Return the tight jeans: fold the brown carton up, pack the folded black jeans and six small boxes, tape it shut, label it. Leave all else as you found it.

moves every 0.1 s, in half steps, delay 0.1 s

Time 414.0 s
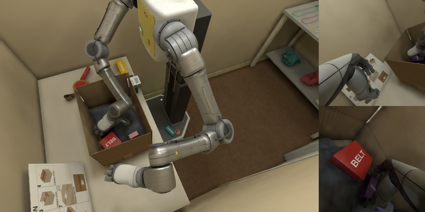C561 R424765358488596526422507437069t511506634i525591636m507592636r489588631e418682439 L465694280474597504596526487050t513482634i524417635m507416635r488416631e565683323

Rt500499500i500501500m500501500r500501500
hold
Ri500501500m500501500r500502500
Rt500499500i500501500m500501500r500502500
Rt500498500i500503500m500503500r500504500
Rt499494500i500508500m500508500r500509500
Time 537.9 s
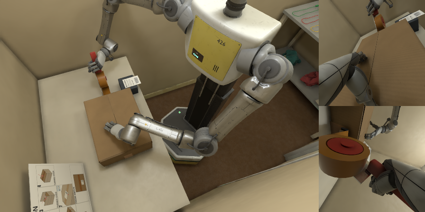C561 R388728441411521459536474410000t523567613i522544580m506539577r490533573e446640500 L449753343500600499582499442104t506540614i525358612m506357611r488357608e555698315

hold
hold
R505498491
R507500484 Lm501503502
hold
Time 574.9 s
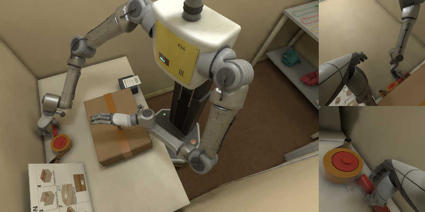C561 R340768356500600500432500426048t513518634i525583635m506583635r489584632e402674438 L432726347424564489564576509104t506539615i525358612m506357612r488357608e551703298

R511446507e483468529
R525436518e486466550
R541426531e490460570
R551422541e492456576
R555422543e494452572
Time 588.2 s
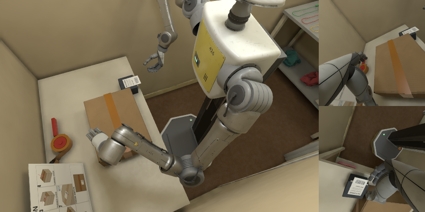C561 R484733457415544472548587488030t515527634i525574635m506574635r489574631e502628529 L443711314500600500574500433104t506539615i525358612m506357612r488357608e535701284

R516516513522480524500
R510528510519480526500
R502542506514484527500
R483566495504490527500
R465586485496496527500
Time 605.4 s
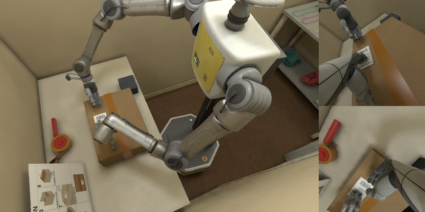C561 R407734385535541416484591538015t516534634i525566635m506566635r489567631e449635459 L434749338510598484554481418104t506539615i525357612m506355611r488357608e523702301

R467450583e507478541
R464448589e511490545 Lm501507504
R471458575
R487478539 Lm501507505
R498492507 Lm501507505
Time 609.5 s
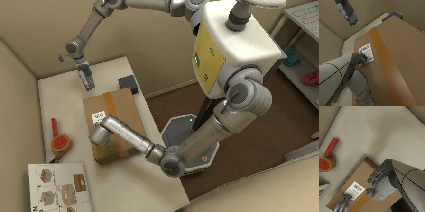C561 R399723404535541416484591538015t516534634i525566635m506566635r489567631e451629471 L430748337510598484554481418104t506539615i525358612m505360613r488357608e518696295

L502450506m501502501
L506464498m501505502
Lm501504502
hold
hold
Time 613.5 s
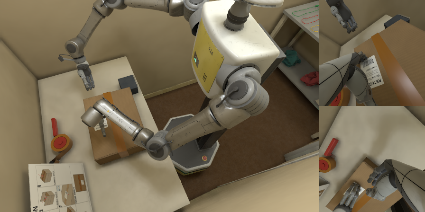C561 R399723405535541416484591538015t516534634i525566635m506566635r489567631e451628471 L421747357510598482549479415104t506539615i525358612m507357612r488357608e506691309

L530504509e509504485
L521508506e505502496
L510506500
L507496487
L510488477
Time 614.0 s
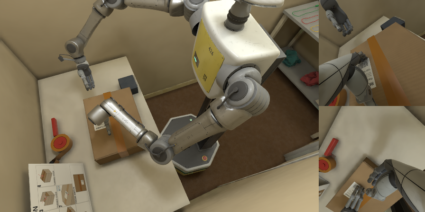C561 R399723405535541416485591538015t516534634i525566635m506566635r489567631e451628471 L426748359510598481549479415104t506539615i525358612m507357612r488357608e509692305

L511496478
L509508485
L505502493
L503488497
L502486499
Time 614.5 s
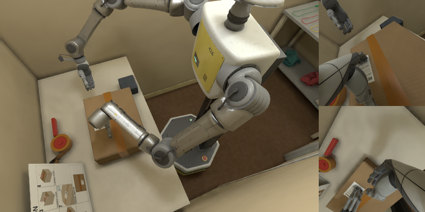C561 R399723405535541416484591538015t516534634i525566635m506566635r489567631e451628471 L428748355510598482549479415104t506539615i525358612m507357612r488357608e511693302

hold
hold
hold
R497478515t500497500i500504500m500504500r500504500 L514458479501498502500
R491462533t499493500i500507500m500507500r500507500 L526420456504496502500
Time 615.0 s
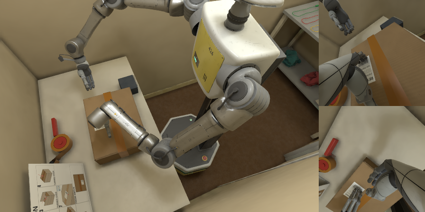C561 R399723405536541416485591538015t516534634i525566635m506566635r489567631e451628471 L428746355510598482549479415104t506539615i525358612m507357612r488357608e510693301

R495468525t498490500i500510500m500510500r500510500 L542410438511488507500
Rt498489500i500511500m500511500r500511500 L554420430514480511500
Rt498490500i500511500m500511500r500511500 L562428424519474513500
L562432424520472515500
L563434425520472515500
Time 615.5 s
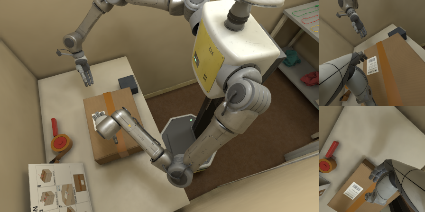C561 R397718410535541416485591538045t514520634i525582635m506582635r489582631e452625474 L440724338502600495564495423104t506539615i525358612m507357612r488357608e525696284

L561438432519474513500e589518461
L540460457512484508500e555512481
hold
hold
L500500500
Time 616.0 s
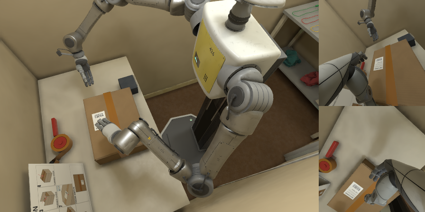C561 R397718410535541416484591538049t513519634i525584635m506584635r489584631e452626474 L449714328493600505574509433104t506539615i525358612m507357612r488357608e544700275

hold
hold
R506494501
R506494501 L504498499
L503498497
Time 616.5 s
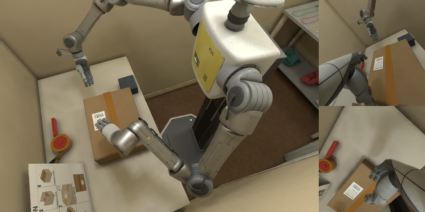C561 R397718410535541416484591538049t513519634i525584635m506584635r489584631e452626474 L449714327493600505574508433104t506539615i525358612m507357612r488357608e544699275

hold
hold
hold
L503498500
hold
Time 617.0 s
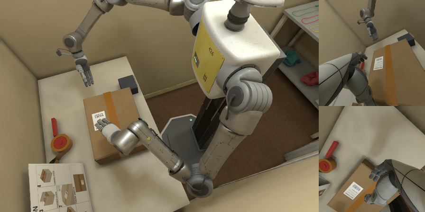C561 R397718410535541416485591538049t513519634i525584635m506584635r489584631e452625474 L449714327493600505574508433104t506539615i525358612m507357612r488357608e544699275

hold
hold
hold
hold
hold
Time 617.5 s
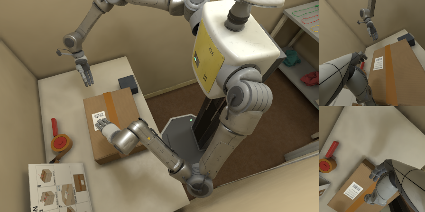C561 R397717410535541416484591538049t513519634i525584635m506584635r489584631e452625474 L449714327493600505574508433104t506539615i525358612m507357612r488357608e544699275

done
